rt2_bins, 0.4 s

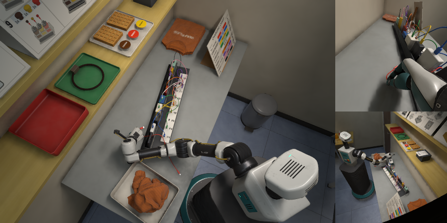R 380 -641 35, 17 -36 -92, -90 -43 0, 0, tips 14 42 126, 17 51 125, 6 45 63, -10 41 57, -22 41 52. Base. Camera 425 -103 1352, -22 -40 -89, -89 45 2

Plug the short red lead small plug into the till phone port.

0 130 129 131 127 128 138 255 128 117 131 126 138 132 128 127 135 128 128 133 129 126 133 128 128 128
